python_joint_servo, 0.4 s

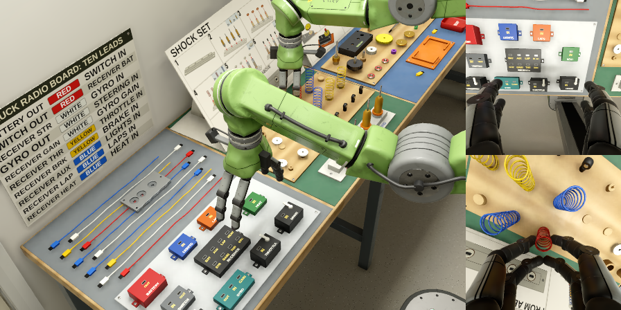R joints -6 51 11 20 151 97 36, 672 -137 48, 0 0 -100, -50 87 0, 19, tips 19 -17 147, 18 18 146, -18 6 142, -18 -7 142. L joints 16 -19 79 52 122 145 -164, 472 311 152, 0 0 -100, 0 -100 0, 126, tips 18 74 147, 18 -74 147, -18 -74 147, -18 74 147. Torso joints 808. Base. Camera 34 832 910, 49 -54 -69, -79 -61 -8
right.servo_j([-0.100, 0.883, 0.194, 0.342, 2.631, 1.694, 0.631])
right.gripper.move(0.019)
right.move_thumb(0.019, -0.017, 0.147)
right.move_index(0.018, 0.018, 0.146)
right.move_middle(-0.018, 0.006, 0.142)
right.move_ring(-0.018, -0.007, 0.142)
left.servo_j([0.284, -0.338, 1.379, 0.905, 2.135, 2.531, -2.862])
left.gripper.move(0.126)
left.move_thumb(0.018, 0.074, 0.147)
left.move_index(0.018, -0.074, 0.147)
left.move_middle(-0.018, -0.074, 0.147)
left.move_ring(-0.018, 0.074, 0.147)
torso.move(0.808)
base.move(0.000, 0.000, 0.000)

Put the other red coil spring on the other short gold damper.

right.servo_j([-0.102, 0.755, 0.384, 0.418, 2.544, 1.883, 0.547])
right.gripper.move(0.005)
right.move_thumb(0.019, -0.008, 0.144)
right.move_index(0.018, 0.004, 0.141)
right.move_middle(-0.018, 0.005, 0.142)
right.move_ring(-0.018, -0.006, 0.141)
left.servo_j([0.284, -0.337, 1.369, 0.912, 2.142, 2.523, -2.856])
torso.move(0.811)
